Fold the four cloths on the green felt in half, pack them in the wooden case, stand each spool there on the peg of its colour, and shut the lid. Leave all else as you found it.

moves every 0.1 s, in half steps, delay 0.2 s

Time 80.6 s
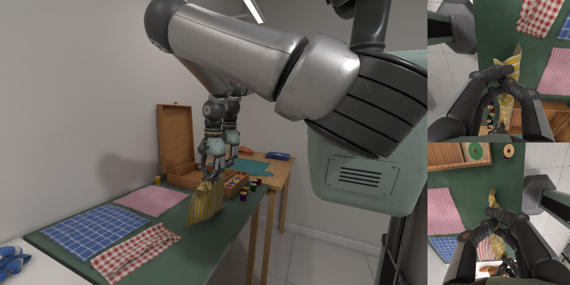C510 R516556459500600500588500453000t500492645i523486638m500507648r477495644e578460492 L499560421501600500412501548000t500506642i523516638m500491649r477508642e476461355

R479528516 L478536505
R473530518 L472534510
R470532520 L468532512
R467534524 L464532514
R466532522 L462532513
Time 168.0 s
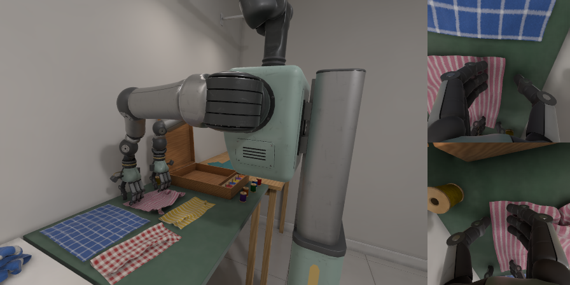C510 R435603504502600498584497446029t500475645i523523646m500522646r477523646e499493512 L411603469501600500413501549046t500536646i523472646m500473646r477472647e440499407

Lt500491499
Lt500491499
Lt500492499
hold
hold
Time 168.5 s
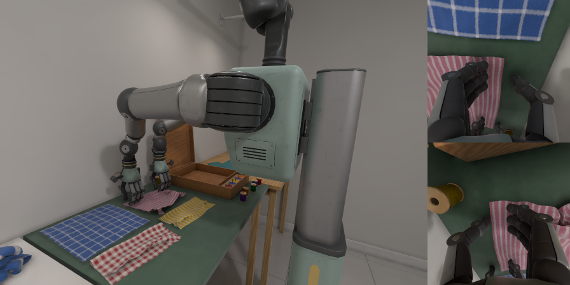C510 R435603504502600498584497446030t500475645i523523646m500522646r477523646e498493512 L410603469501600500413500549039t500529645i523473647m500473646r477473647e440500407

Rt500503500i500497500m500497500r500498500 Lt500497500i500503500m500503500r500504500
Rt500505500i500496500m500496500r500496500 Lt500496500i500505500m500504500r500505500
Rt500506499i500496500 Lm500504500r500505500
Rt500506499i500496500m500496500r500496500 Li500505500m500504500r500505500
Ri500496500m500496500r500496500 Lt500496500i500505500m500504500r500505500
Rt500505500i500496500m500496500 Li500505500m500504500r500505500
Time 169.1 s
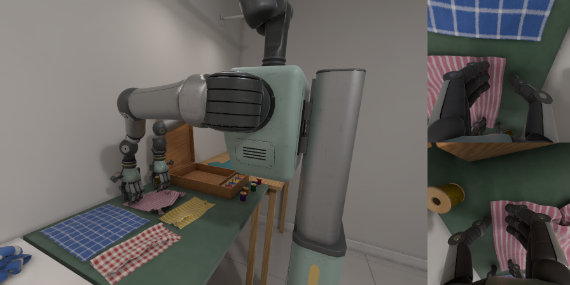C510 R435603504502600498584498446024t500477645i523520646m500519646r477520646e498493512 L410604469501600500413501549032t500526645i523476647m500476646r477477647e440500407

Ri500496500m500496500r500496500 Lt500496500i500505500m500504500r500505500
Rt500504500i500496500m500496500r500496500 Lt500496500i500505500m500504500r500505500
Rt500505500i500496500m500496500 Lt500495500i500505500m500504500r500505500
Ri500495500m500496500r500496500 Li500505500m500504500r500506500
Rt500505500i500495500m500496500r500496500 Lt500495500i500505500m500504500r500506500
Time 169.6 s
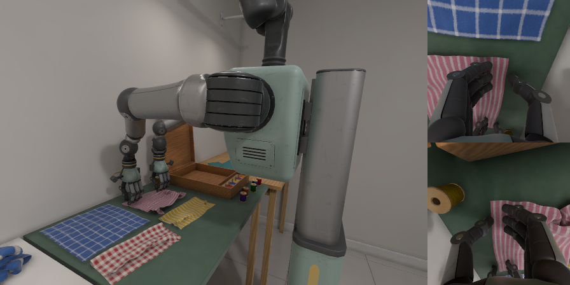C510 R435603504502600498584498446014t500482645i523514646m500514646r477515646e498493512 L411603469501600500413501549025t500525645i523480647m500482646r477483647e440500407

Rt500505500i500495500m500496500r500496500 Lt500495500i500505500m500504500r500506500
Rt500505500i500495500m500496500r500496500 Lt500495500i500506500m500504500r500506500
Rt500505500i500495500m500496500r500496500 Lt500495500i500506500m500504500r500506499
Rt500505500i500495500m500496500r500496500 Lt500495500i500506500m500504500r500507499
Rt500505500i500495500m500496500r500496500 Lt500495500i500506500m500505501r500506500
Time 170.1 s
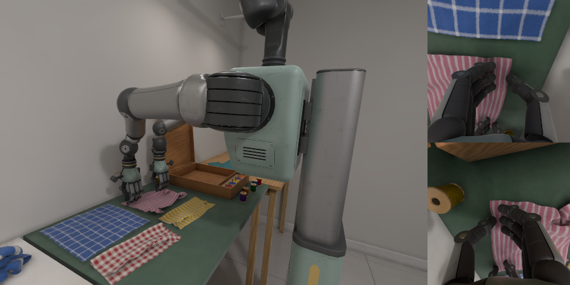C510 R435603504502600498584498446003t500488645i523507647m500508646r477510646e498493512 L411603469501600500413501549016t500522645i523486647m500487646r477489647e440500407

Rt500505500i500495500m500495500r500496500 Lt500494500i500506500m500505500r500505500
Rt500506500m500494500r500496501 Lt500494500i500504500m500505500r500505500
Rr500496500 Lt500494500i500501500m500506500
Rt500507499r500496500 Lt500494500m500505500
Rt500515493i500494497m500490496r500494497 Lt500494499m500505499
